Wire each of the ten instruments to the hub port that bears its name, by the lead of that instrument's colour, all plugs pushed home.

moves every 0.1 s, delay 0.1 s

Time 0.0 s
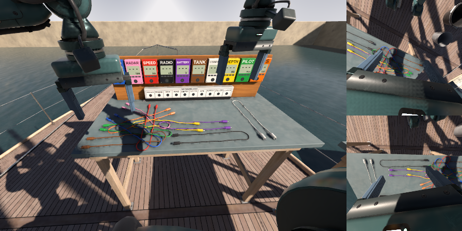C535 R545531340500600500405500470110e597487287 L458545316500600499405500470110e400502269 E482536

hold
E510505
E532518
E557532
E570539
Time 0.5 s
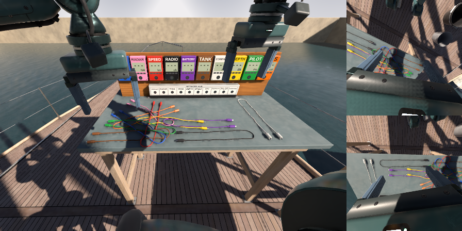C539 R556530336500600500402500479110e602486277 L466544320500600499402500479110e404500279 E488539

E560533
hold
hold
hold
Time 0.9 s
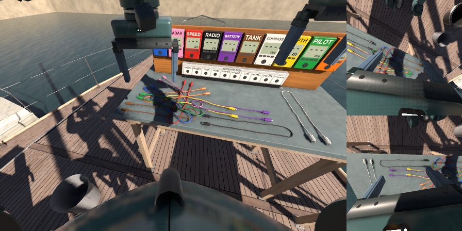C545 R576528323500600500400500499110e609484257 L485541326500600499400500499110e416498298 E500546

hold
hold
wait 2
R500500500500500500460 L493507497503500500460
R500500500500500500460 L485515494506500500460
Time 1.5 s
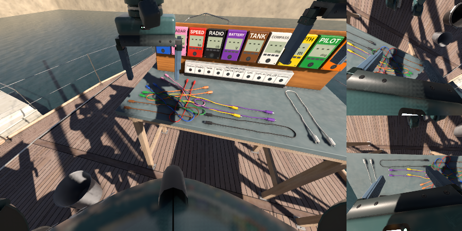C545 R577528323500600500400500500104e609484257 L485542326500600501400500500110e415498298 E500546

R500500500500500500460 L470528488511500500460
R500500500500500500460 L459539484515500500460
R499500500500500500460 L452547481518500500460
R499500500500500500460 L452547480519500500460e447522468
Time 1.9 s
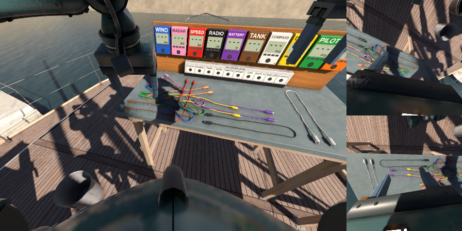C545 R577528323500600500400500500068e610484257 L470557320500598521400500500073e397505291 E500546

R500500500500500500463 L458542481517500500460
L466534484514500500466
L476524489509500500500
L485515494505500501500
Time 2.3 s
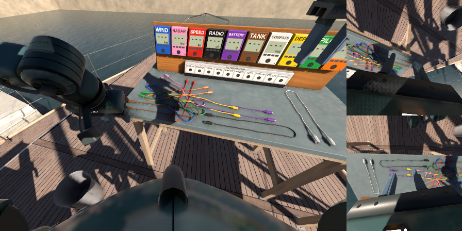C545 R577528323500600500400500500032e610484257 L455572314501592540400501500037e381514279 E500546

L493507498
hold
L500500500500500500500
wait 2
R501500499
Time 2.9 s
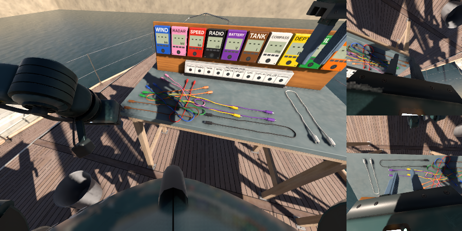C545 R577528323500600500400500500031e610484257 L454573313500591542400500500030e379515278 E500546

R505500499500502500500
R510501497501504499500
R515502496502505499500
R519503493502507500500e508505486
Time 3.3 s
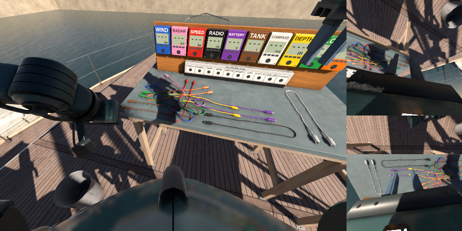C545 R580528322501600502400501504031e612485254 L454573313500591542400500500030e380515278 E500546

R523505491502509500500e509505483
R527506490502510500500e512508481
R529509488502511500500e514512480
R530512486502512500500e515516478
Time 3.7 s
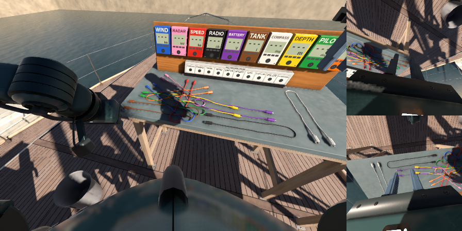C545 R591531318501600505402500518031e617489246 L454573313500591542400500500030e380515278 E500546

R530516485502513501500e516519478
R528519485501513502500e517522478
R525524485501512503500e517526479
R520528486501511503500e516529482
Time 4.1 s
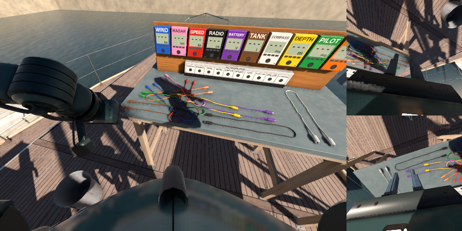C545 R602539312498600507407496536031e624498237 L454573313500591542400500500030e379515278 E500546

R514531487501510504500e516533484
R507534490501509504500e515536488
R500536493501507504500e513538494
R492536497500504504500e512540500
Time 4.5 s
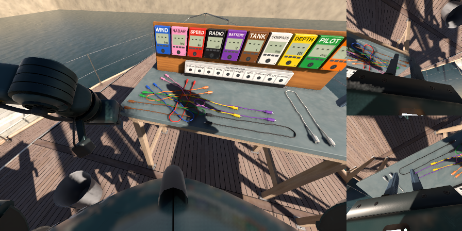C545 R606553308493599509413490547031e630513232 L454573313500591542400500500030e379515278 E500546

R484535501500502505500e510539506
R477533505501500504500e508539511
R470530507502498503500e505536518
R464526509502496502500e503534522
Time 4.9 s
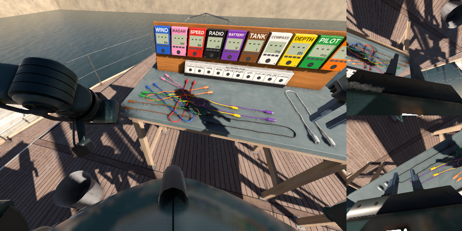C545 R597567309488599511413484547031e633529236 L453573313500591542400500500030e379515278 E500546

R460522511503495501500e500530527
R457517512504493500500e498525531 Le500498500
R454512511505492499500e496518534
R452508511507490498500e493513537
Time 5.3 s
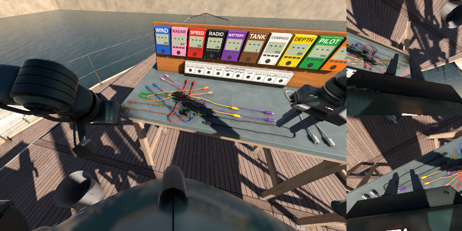C545 R580575313486598514410482539031e632540249 L453574313500591542400500500030e379515278 E500546

R452504509507490497500e492507537
R458502506507490496500e490501535
R461500504508490495500e490497533
R464499502508491495500e487493532
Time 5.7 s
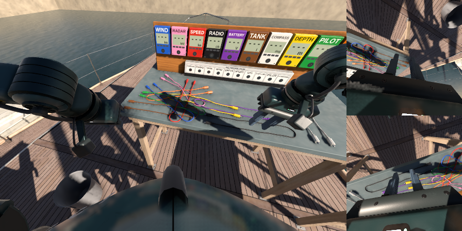C545 R562575316490597523404484523031e628541264 L454573313500591542400500500030e380515278 E500546

R468497501508491494500e489490529
R473497500507491494500e487487527
R477498498507492494500e489487523
R480497498507493495500e488486519
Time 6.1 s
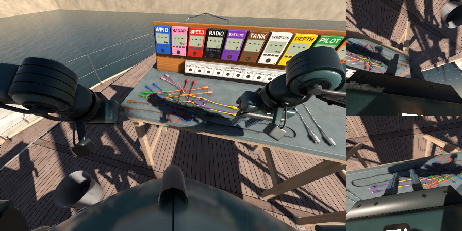C545 R550575316495595532401491510031e623536275 L454573313500591542400500500030e380515278 E500546

R484497498507494495500e489485516
R488498498505495496500e491487512
R490498499504496496500e493489511
R493498499504497497500e493490508
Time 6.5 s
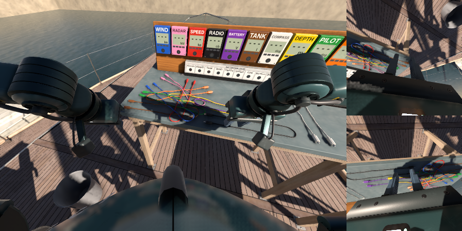C545 R545574316499592539400498502031e619531281 L454573313500591542400500500030e380515278 E500546

R495499499503498498500e496493505
R497499499502498499500e498496502
hold
hold
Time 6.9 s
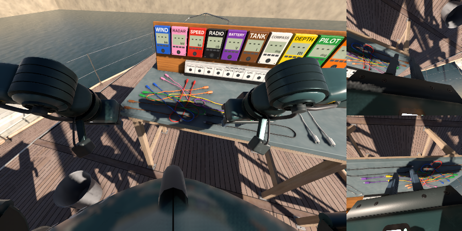C545 R543573315500590543400500499031e618529282 L454573313500591542400500500030e380515278 E500546

hold
B501500499
B509498495
B521495488
B534491480
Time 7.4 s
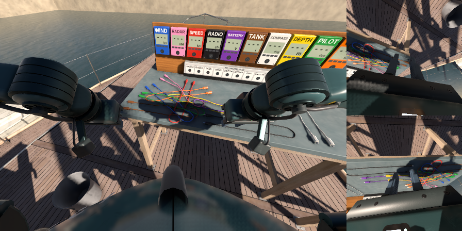C545 R544573315500590543400500499031e618529283 L454573313500591542400500500030e380515278 E500546

R501502502 B546487473
B555484467
B561483464
B563482462
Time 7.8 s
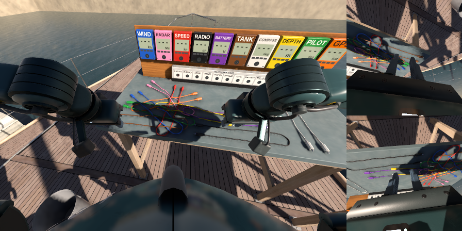C545 R543573315500590543400500499031e618529282 L454573313500591542400500500030e380515278 E500546

B562482462
B559483464
B553486469
B544488474
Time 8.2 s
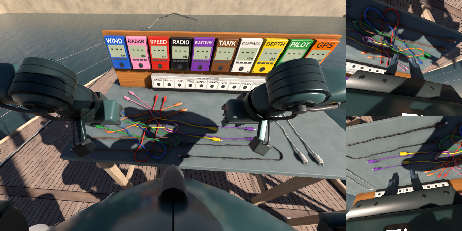C545 R543574315499591542400500499031e618529282 L453573313500591542400500500030e379515277 E500546

B532491480
B519495488
B508498495
hold
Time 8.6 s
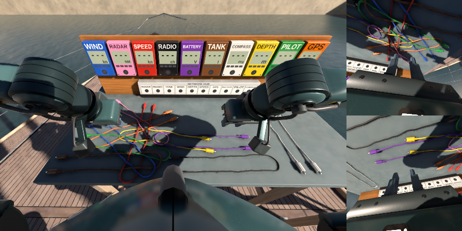C545 R543574315499591542400500499031e618529282 L453573313500591542400500500030e379515277 E500546

hold
hold
hold
R508500500 L500503495496497500489
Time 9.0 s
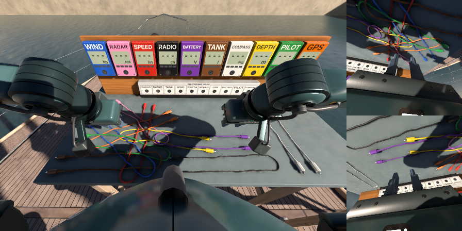C545 R543573315499591543400500499031e618529282 L454573313500591542400500500030e380515278 E500546

R518500500499500500500 L501506489491494499500
R535500500497500499500 L502511480484489498500
R547500500496500499500 L502516472478485497500
R556500500496500500500 L503519466474482496500
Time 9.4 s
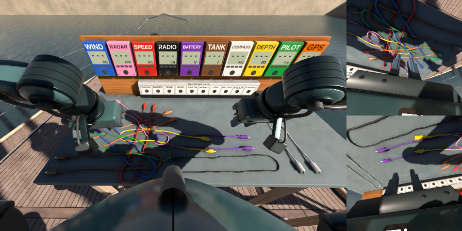C545 R556573315500592539400500499031e626531269 L454578305498597522401501485019e381516280 E500546

R557500499496501500500 L503519464473481494500
R551500499497501499500 L503521464474481492500
R541499500497500499500 L502522466475481490500e489518490
R529499500 L502521470478483490500
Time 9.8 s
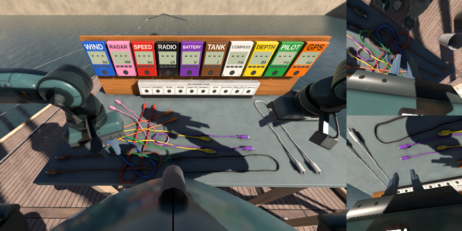C545 R577573315500594535400500500031e633534247 L455586291507599485409500459019e379522280 E500546

R519500500 L502519476483487491500
L501514483489491493500
R503500500 L500509490493494496500
L500504495
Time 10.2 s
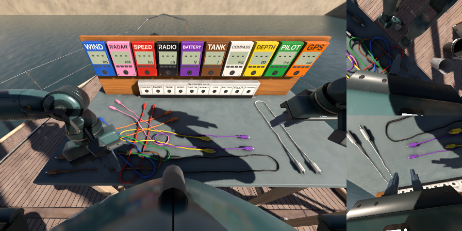C545 R581573315500594535400500500031e633535243 L456592283520593470416500445019e375528275 E500546

hold
hold
R499500500
hold
hold
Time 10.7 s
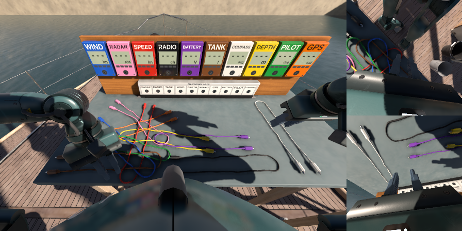C545 R581573315500594535400500500031e633535243 L456592283520593469417500445019e375528275 E500546

L500500500500500499500
hold
hold
L500511502502505502500
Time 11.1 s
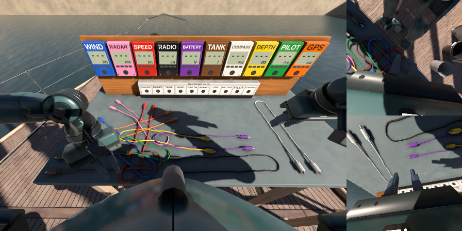C545 R581573315500594535400500500031e633535243 L456592283521593469417501445019e374528274 E500546

L500521504504510503500
L500527504506511504500
L500526504506509503500
L500523502505506503500
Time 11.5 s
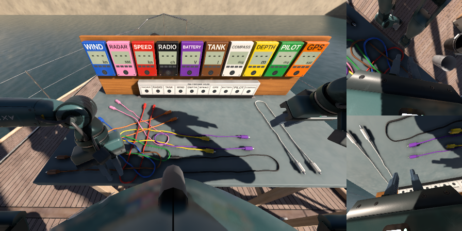C545 R581573315500594535400500500031e633535243 L456601284514595472410500456019e378531280 E500546

L500519502505503502500e506503508
L499513501
L500507500502501501500
L500504500
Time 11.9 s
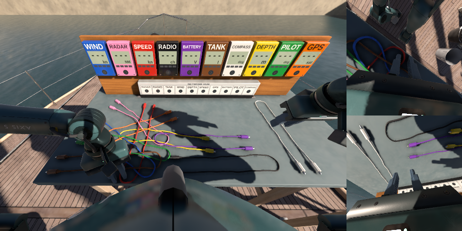C545 R581573315500594535400500500031e633535244 L456607285510597477409500459019e379532283 E500546

hold
hold
L499503500
L499502500500500500481
hold
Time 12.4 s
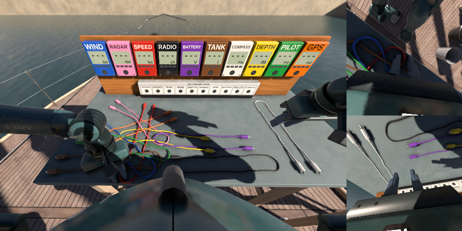C545 R581573315500594535400500500031e633535244 L456607285509597478408500460019e380532283 E500546

hold
hold
hold
hold
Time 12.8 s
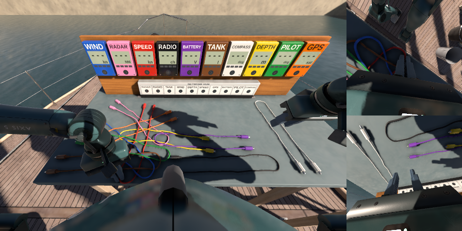C545 R581573315500594535400500500031e633535244 L456607285509597478408500460003e380532283 E500546

hold
hold
L501493501499499499500
L501481502498499499500
L500461507498499499500
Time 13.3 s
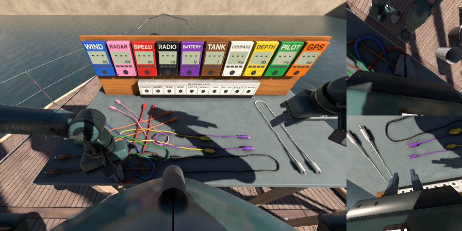C545 R581573315500594535400500500031e633535243 L456605285510597477409500459003e379530282 E500546

L500445512498498499500
L500435518500496500500e499472492
L500433521501495501500e503470495
L500433525503495502500e506470498
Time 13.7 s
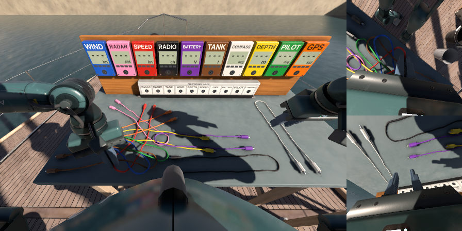C545 R581573315500594535400500500031e633535243 L456583291511597477410500456003e379520278 E500546

L500435528505495502500e509472500
L499435530506494503500e512471502
L499436530507493504500e515471503
L499437531508493505500e518470504
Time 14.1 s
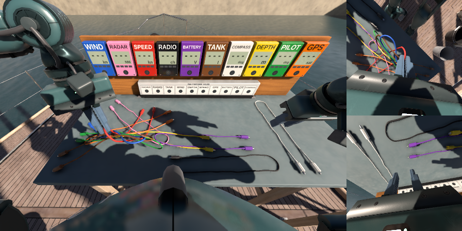C545 R581573315500594535400500500031e633535243 L455556302510598485414500449003e383509279 E500546

L499437532509492506500e522469505
L498437531509492507500e524468504
L497437530510492508500e527463499
L495437528510492508500e530455488
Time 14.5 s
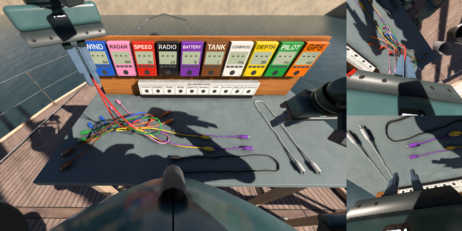C545 R581573315500594535400500500031e633535243 L455529315502600497420500440003e393495280 E500546

L494438525510492508500e534451480
L491444521510493509500e531461482
L489455518510494509500e525475490
L490470514507495507500
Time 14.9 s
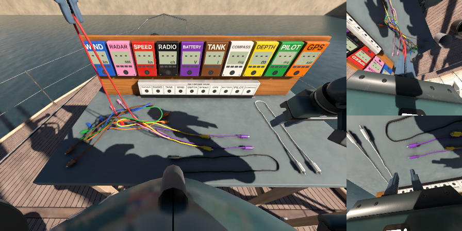C545 R581573315500594535400500500031e633535244 L452505325489599511427500432003e405479274 E500546

L493482509505496504500
L496492504
hold
hold
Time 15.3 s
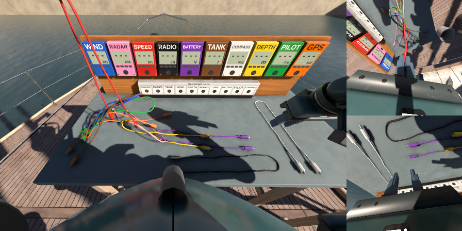C545 R581573315500594535400500500031e633535243 L449499329484597516430500428003e408477274 E500546

hold
hold
hold
hold
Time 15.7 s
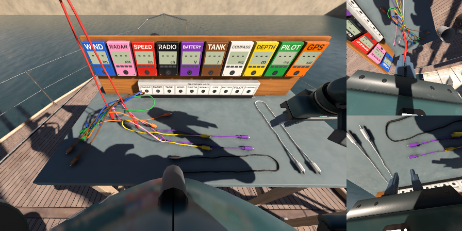C545 R581573315500594535400500500031e633535243 L449499329484597516430500428003e408477273 E500546

L501501500
hold
L500500500
hold
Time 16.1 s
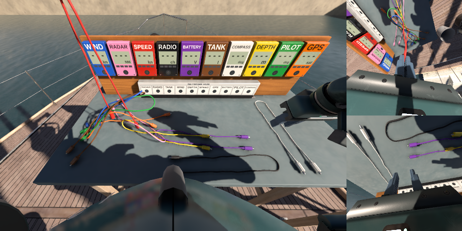C545 R581573315500594535400500500031e633535243 L449499329484597516430500428003e408477274 E500546

hold
hold
L502496500501502502500
L504490501503506503500
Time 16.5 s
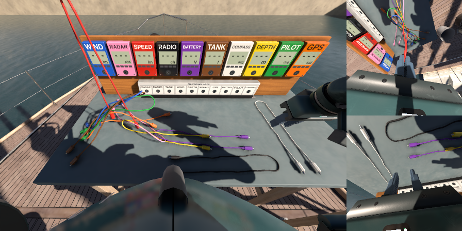C545 R581573315500594535400500500031e633535243 L450499329483597516430500429003e408477274 E500546

L507481502506510505500
L509474503508514507500
L511470503510516508500
L512468503511518507500
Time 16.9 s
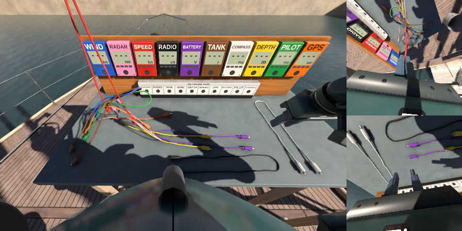C545 R581573315500594535400500500031e633535243 L453489330479593530418500443003e412474272 E500546

L512468503511518506500
L512468503511518506500e508491490
L512468504512517505500e506492489
L512468504512517504500e504494491
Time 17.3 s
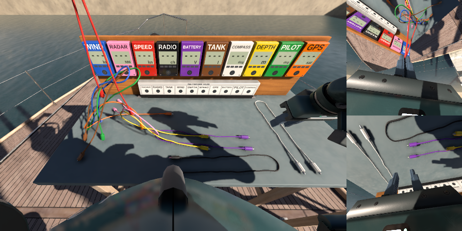C545 R581573315500594535400500500031e633535243 L458476331482585549406500466003e416471269 E500546

L511469504512518503500e501496493
L511469504512517503500
L509473503511515502500
L508478503509513501500
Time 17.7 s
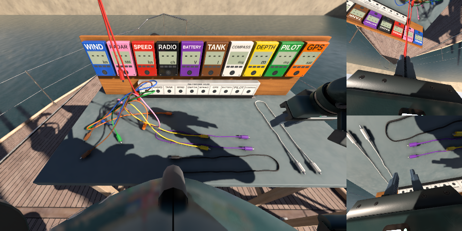C545 R581573315500594535400500500031e633535243 L463464333493575565401500489003e416469266 E500546

L505484502507509500500
L503490502504505500500
L502496501502502500500
hold
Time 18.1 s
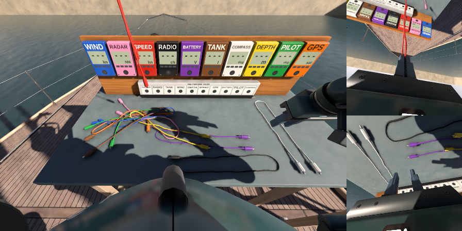C545 R581573315500594535400500500031e633535243 L464459334499571571400500499003e416469266 E500546

hold
hold
hold
hold
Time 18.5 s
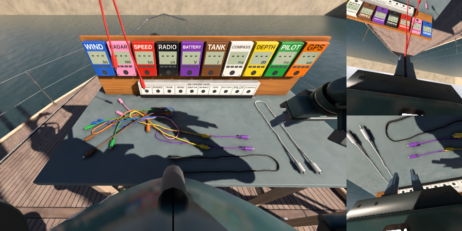C545 R581573315500594535400500500031e633535243 L464459334499571571400500499003e416469266 E500546

hold
hold
hold
hold
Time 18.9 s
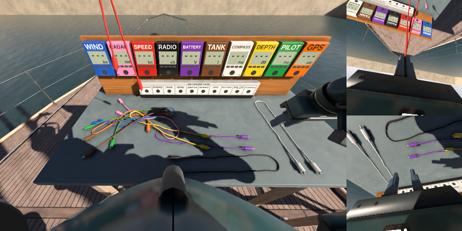C545 R581573315500594535400500500031e633535243 L464459334499571571400500498003e416469266 E500546

hold
hold
hold
hold
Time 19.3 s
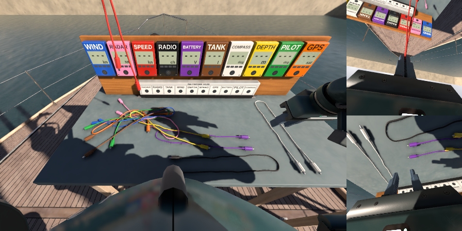C545 R581573315500594535400500500031e633535243 L464459334499571571400500498003e416469266 E500546

hold
hold
hold
hold
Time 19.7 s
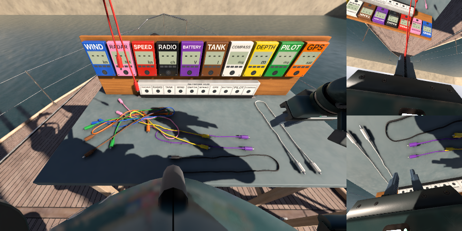C545 R581573315500594535400500500031e633535243 L464459334499571571400500498003e416469266 E500546

hold
hold
hold
hold
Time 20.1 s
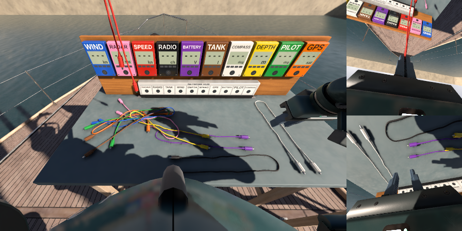C545 R581573315500594535400500500031e633535243 L464459334499571571400500498003e416469266 E500546

hold
hold
hold
hold
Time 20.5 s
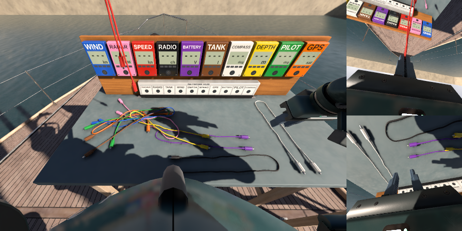C545 R581573315500594535400500500031e633535243 L464459334499571571400500498003e416469266 E500546

hold
hold
hold
hold
